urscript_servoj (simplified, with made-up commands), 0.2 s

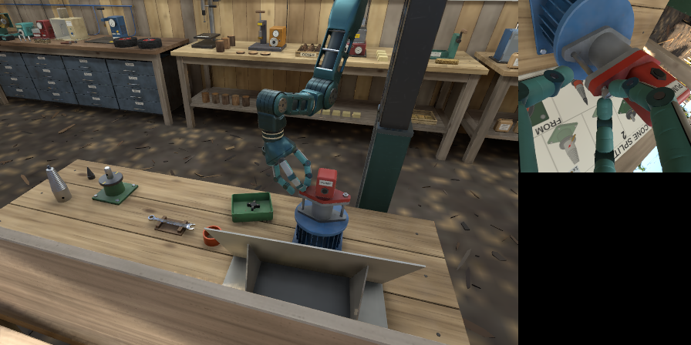R joints -70 19 88 4 -107 -92, 116 413 205, -66 20 -72, -69 20 69, 33, tips 0 -46 153, 12 7 152, -12 7 153. Torso joints 833. Base. Camera 3 1066 692, 29 -78 -56, -94 -34 -1
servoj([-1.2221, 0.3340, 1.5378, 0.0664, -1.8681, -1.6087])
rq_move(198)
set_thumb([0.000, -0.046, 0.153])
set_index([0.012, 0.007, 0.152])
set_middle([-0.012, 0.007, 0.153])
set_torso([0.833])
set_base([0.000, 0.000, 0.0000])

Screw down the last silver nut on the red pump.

servoj([-1.2316, 0.2208, 1.6999, 0.0716, -1.9028, -1.2456])
rq_move(223)
set_thumb([0.000, -0.045, 0.152])
set_index([0.007, 0.003, 0.150])
set_middle([-0.007, 0.005, 0.151])
set_base([0.000, 0.000, -0.0004])
